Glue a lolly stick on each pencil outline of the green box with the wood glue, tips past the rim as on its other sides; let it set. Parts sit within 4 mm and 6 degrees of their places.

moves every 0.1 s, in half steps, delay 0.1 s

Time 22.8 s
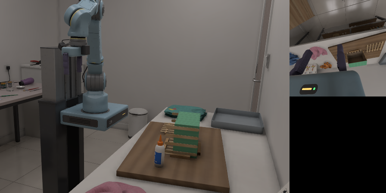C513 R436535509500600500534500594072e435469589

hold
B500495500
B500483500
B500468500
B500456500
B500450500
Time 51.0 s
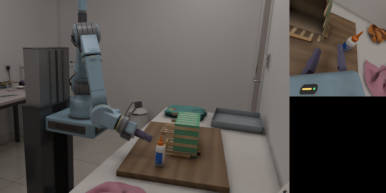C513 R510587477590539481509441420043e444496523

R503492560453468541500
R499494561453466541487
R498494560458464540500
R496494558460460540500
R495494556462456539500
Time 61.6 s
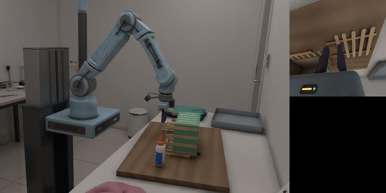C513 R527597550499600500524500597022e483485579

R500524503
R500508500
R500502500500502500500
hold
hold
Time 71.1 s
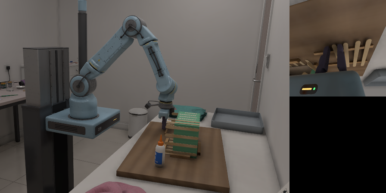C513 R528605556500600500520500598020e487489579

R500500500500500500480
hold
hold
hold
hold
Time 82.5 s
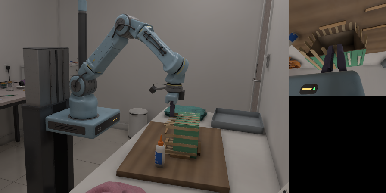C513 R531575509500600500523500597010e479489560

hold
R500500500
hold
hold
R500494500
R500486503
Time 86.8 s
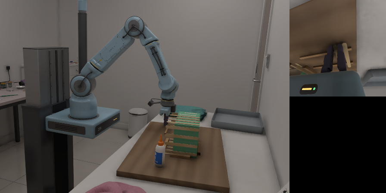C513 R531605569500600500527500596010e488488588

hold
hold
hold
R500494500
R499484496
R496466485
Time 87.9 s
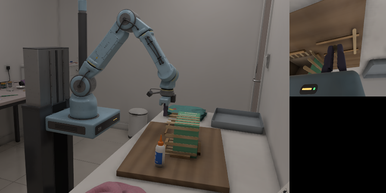C513 R528586557500600500525500597010e476479584

R487430437
R493436432
R503452425500498500500
R511470419
R519488415
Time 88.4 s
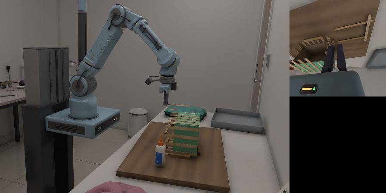C513 R527571537500600500523500597010e471478576

R521496416
R520504427
R516508438e529530468
R512510456
R508506471500500500500
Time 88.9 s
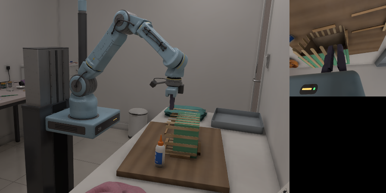C513 R532572518500600500523500597010e478485567

R503502488
hold
hold
R500500500
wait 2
R500508500
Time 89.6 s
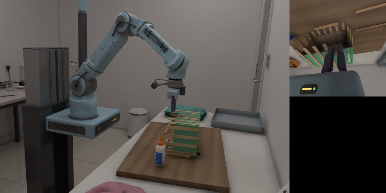C513 R532572517500600500523500597010e479486566

R502516499
R502516499
R500512500
hold
R500502500500500500510
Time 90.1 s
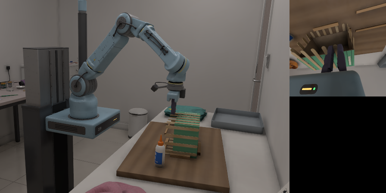C513 R533575517500600500523500597010e480487565

R500500500500500500506
hold
hold
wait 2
R501494502
R500486503
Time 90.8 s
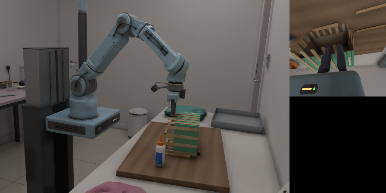C513 R533575517500600500523500597016e480487565

R497486510
R493490520500500500503
R487492543
R483490566
R480494583
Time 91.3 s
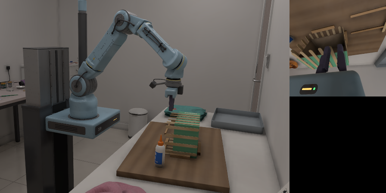C513 R530572526500600500523500597019e475482571

R479498591500500500503
R483506593
R491516590
R500534583
R510548576500498500500
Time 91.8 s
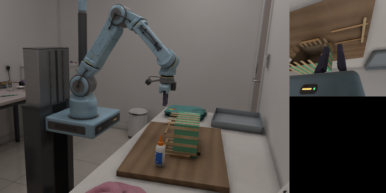C513 R526574548500600500523500597022e470476581

R515556576
R516560573
R516560571
R515560566500498500500
R512554552
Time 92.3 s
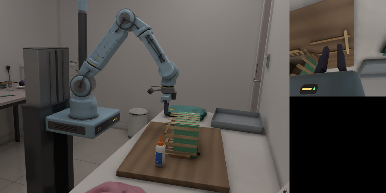C513 R530590569500600500522500598022e478480588

R508548534
R504534515
R501520504
R500510500
hold
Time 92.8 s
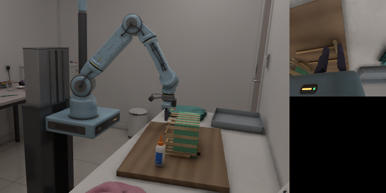C513 R532600575500600500521500598022e485485591

hold
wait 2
R500506500500502500500
R500514500
R500518500500502500500
R500516500
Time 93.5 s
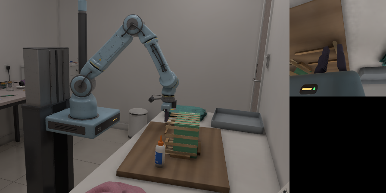C513 R532603575500600500523500597022e487487591

R500514500
R500510500
hold
hold
R500500500500500500478
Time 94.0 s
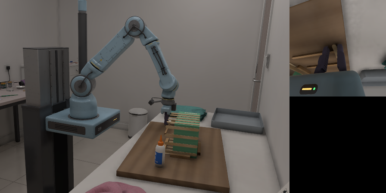C513 R532605575500600500523500597022e488488591

hold
hold
hold
hold
hold
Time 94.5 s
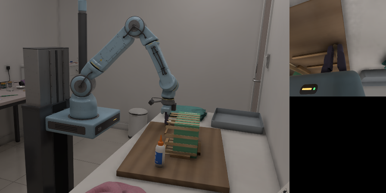C513 R532605575500600500523500597010e488488591

hold
hold
R500494500
R499486496
R496470485
R494456472
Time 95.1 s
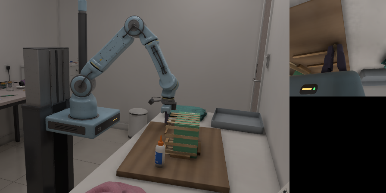C513 R532603574500600500523500597010e486486590

R490444457
R488438444
R486434438
R484434437e462476483
R485434434
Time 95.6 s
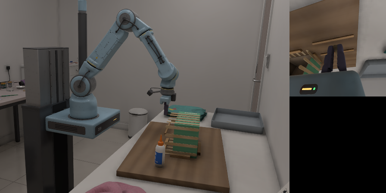C513 R529586560500600500523500597010e475479585

R487436434
R495444428
R507458427
R519476423
R525490423
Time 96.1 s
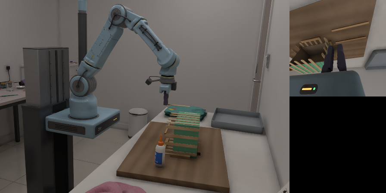C513 R528571541500600500523500597010e472478578

R527500429
R524508439500500500500
R517508457
R511506474
R504502489
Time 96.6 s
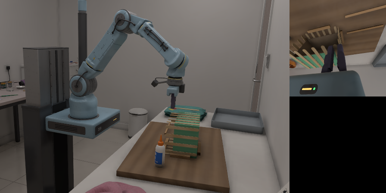C513 R533572526500600500523500597010e477483570

R502502496
hold
hold
hold
R500508500
R501514502
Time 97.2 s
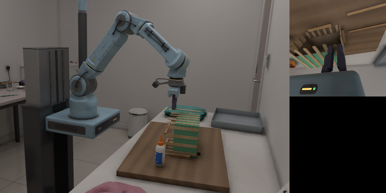C513 R534572524500600500523500597010e478484569

R501514502
R500510500
R500506500
R500502500500500500510
R500500500500500500506
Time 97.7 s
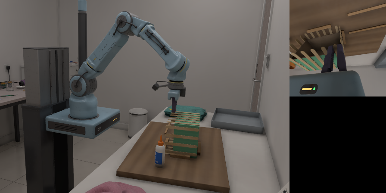C513 R534575524500600500523500597010e479485569

hold
hold
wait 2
R500496500
R498488501
R497470500
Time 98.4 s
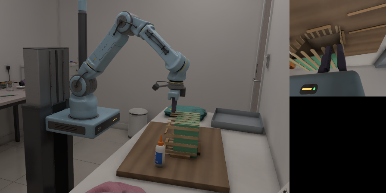C513 R534575524500600500523500597016e479485569

R496450495500500500517
R494432489
R493420485501500502540
R494416482501500502538
R497420482500500500533
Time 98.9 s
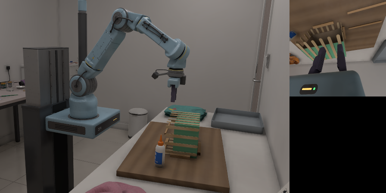C513 R533558522500600500523500597046e473480570

R497442487
R500464493
R499482496
hold
hold
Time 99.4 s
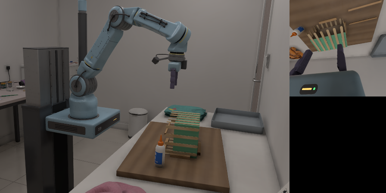C513 R532546519500600500523500597072e471479570

hold
hold
hold
hold
hold
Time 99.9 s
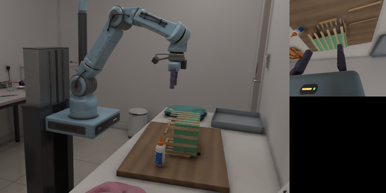C513 R532546519500600500523500597072e471479570

hold
hold
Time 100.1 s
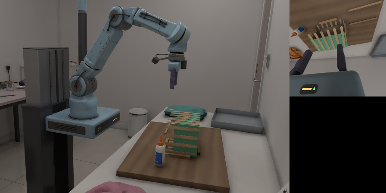C513 R532546519500600500523500597072e471479570

hold
hold
hold
hold
hold
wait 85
done
